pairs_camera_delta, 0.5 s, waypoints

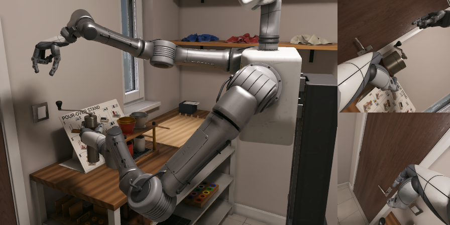R -466 -157 1210, -19 97 12, -98 -19 0, 22, tips 14 24 134, 17 77 135, 7 47 80, -11 43 72. L -304 43 1322, -4 -44 90, 99 7 8, 0, tips 19 -44 120, 22 -46 100, 6 -37 95, -10 -34 87. Base. Camera 1564, -1 -96 -27

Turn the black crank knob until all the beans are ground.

R: position x=+33 y=+69 z=+49 rotation rx=+9.7 ry=-18.8 rz=-15.4 grip=+1 thumb thumb_x=+0 thumb_y=+0 thumb_z=+0 index index_x=-1 index_y=-1 index_z=+0 middle middle_x=+0 middle_y=+0 middle_z=+0 ring ring_x=+0 ring_y=+0 ring_z=-1 | L: position x=+0 y=-1 z=+0 rotation rx=-0.7 ry=+0.1 rz=-0.1 thumb thumb_x=+9 thumb_y=-40 thumb_z=-21 index index_x=-2 index_y=-1 index_z=-44 middle middle_x=+0 middle_y=-8 middle_z=-38 ring ring_x=+1 ring_y=-9 ring_z=-35 | base forward=+0 left=+1 turn_left=+0.0
